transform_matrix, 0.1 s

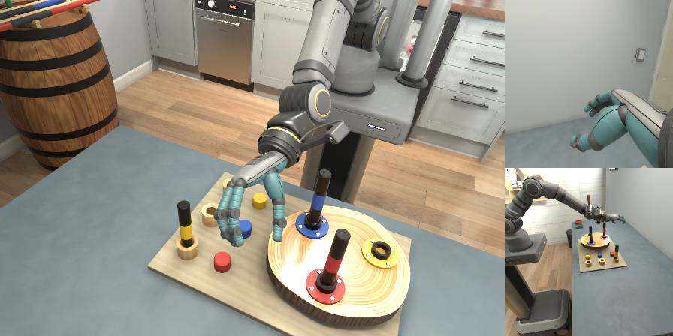R 727 27 219, 63 42 -66, 71 -66 25, 46, tips 13 10 105, 20 69 106, 6 68 105. Base. Camera 1002 128 577, -71 -30 -64, -43 90 6
matrix: 0.326 0.709 0.626 0.727 0.623 -0.659 0.422 0.027 0.711 0.253 -0.656 0.219; gripper: 0.046; thumb: 0.013 0.010 0.105; index: 0.020 0.069 0.106; middle: 0.006 0.068 0.105
base: 0.000 0.000 0.000

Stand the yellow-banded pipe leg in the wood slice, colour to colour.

matrix: 0.325 0.808 0.492 0.724 0.757 -0.534 0.376 -0.002 0.567 0.250 -0.785 0.210; middle: 0.006 0.069 0.105
